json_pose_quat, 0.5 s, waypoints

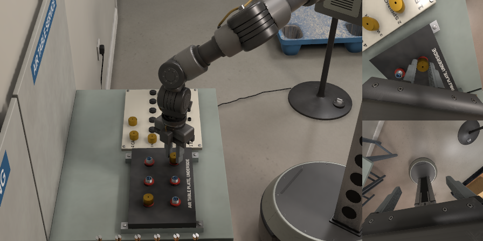R 310 -65 1236, 0 0 -100, 0 -100 0, 110. L 238 760 921, 0 0 -100, -100 5 0, 28. Camera -546 1775 2088, 47 -62 -63, -80 -60 1
{"right": {"position": [0.310, -0.065, 1.236], "rotation": [0.000, 1.000, -0.001, 0.000], "gripper": 0.110}, "left": {"position": [0.238, 0.760, 0.921], "rotation": [0.001, -0.689, 0.725, 0.001], "gripper": 0.028}}

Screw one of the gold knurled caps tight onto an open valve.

{"left": {"position": [0.238, 0.759, 0.919], "rotation": [0.003, -0.193, 0.981, 0.001], "gripper": 0.020}}
